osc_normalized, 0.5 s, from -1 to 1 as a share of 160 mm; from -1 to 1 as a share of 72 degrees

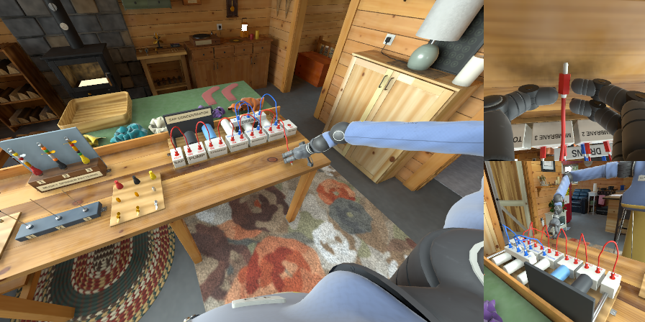R 758 -492 25, 54 16 -83, -13 99 11, 15, tips 0 -20 159, 15 18 160, -15 18 160. Base. Head -16 46. Camera 118 -17 761, 67 -19 -71, -28 -96 0

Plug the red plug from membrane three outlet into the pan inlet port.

[-0.002, 0.001, 0.002, 0.000, 0.000, 0.000, 0.89, 0.000, -0.003, 0.002, 0.000, 0.000, 0.002, 0.000, -0.048, -0.002, 0.000, 0.000, 0.000, 0.000, 0.000]
